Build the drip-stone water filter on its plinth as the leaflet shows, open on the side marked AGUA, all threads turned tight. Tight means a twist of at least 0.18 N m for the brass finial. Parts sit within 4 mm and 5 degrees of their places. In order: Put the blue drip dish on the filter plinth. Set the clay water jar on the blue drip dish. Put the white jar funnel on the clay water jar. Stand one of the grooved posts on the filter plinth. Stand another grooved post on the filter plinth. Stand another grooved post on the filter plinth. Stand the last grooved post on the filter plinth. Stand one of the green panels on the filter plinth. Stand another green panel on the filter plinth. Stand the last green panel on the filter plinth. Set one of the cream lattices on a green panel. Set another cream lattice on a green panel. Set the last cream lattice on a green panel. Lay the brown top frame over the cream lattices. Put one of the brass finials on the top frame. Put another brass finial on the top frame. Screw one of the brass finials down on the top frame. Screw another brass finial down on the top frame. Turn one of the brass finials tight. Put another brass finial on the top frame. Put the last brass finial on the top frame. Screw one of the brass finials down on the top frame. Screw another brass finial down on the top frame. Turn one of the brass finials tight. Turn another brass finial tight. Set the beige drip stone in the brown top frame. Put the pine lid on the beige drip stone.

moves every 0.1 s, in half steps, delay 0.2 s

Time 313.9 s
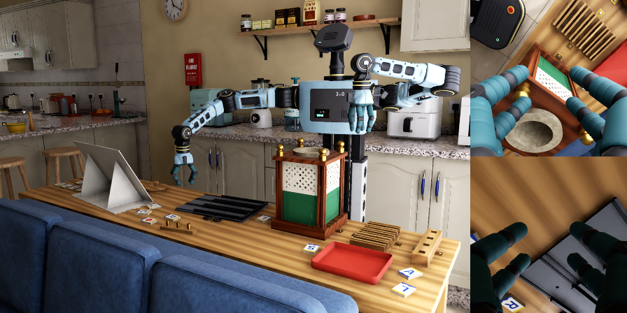C512 R439620691500600500596500529040t519472631i519528631m481528631r481472631e490535740 L607552600501600500507500400038t518527631i519473631m481473631r481527631e682514606

hold
R504496499
R507496496
hold
hold
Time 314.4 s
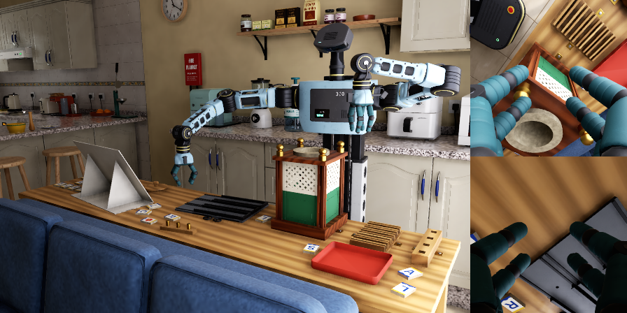C512 R440620690500600500596500529040t519472631i519528631m481528631r481472631e490535740 L607552600501600500507500400038t518527631i519473631m481473631r481527631e682514606

R503498500
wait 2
B500498499
B501490496
B502478492
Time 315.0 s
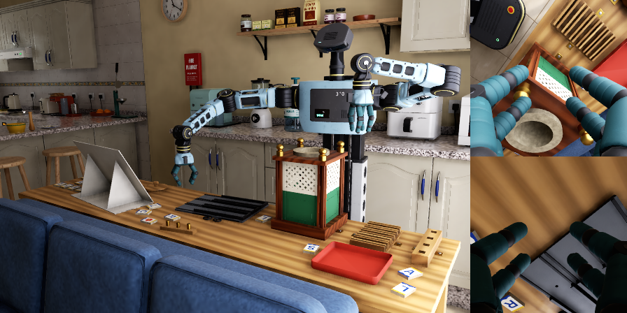C512 R440620690500600500596500529040t519472631i519528631m481528631r481472631e490535740 L607552600501600500507500400038t518527631i519473631m481473631r481527631e682514606

B502465487
B502455483
B503448480
B503444478
